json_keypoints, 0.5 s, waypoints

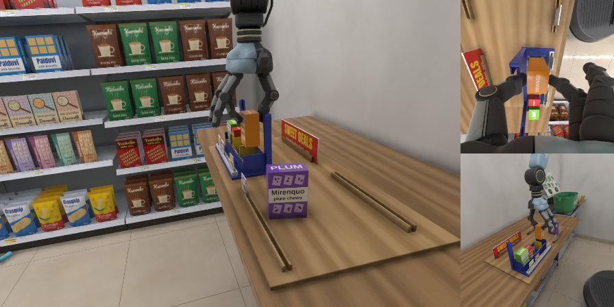R 671 147 974, -4 1 -100, -96 29 5, 35, tips 0 -30 176, 30 95 176, 0 28 178, -30 95 176. Camera 303 -426 1126, 44 83 -36, 87 -49 -7
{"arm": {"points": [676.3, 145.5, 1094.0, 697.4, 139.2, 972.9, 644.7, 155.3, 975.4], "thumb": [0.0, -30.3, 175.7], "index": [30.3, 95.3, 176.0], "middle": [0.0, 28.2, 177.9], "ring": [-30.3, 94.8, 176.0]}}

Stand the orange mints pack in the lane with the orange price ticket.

{"arm": {"points": [675.8, 147.3, 1079.2, 691.3, 144.1, 958.6, 652.5, 155.5, 960.0], "thumb": [0.0, -23.9, 174.0], "index": [30.3, 94.9, 176.1], "middle": [0.0, 18.7, 175.1], "ring": [-30.3, 94.4, 176.2]}}
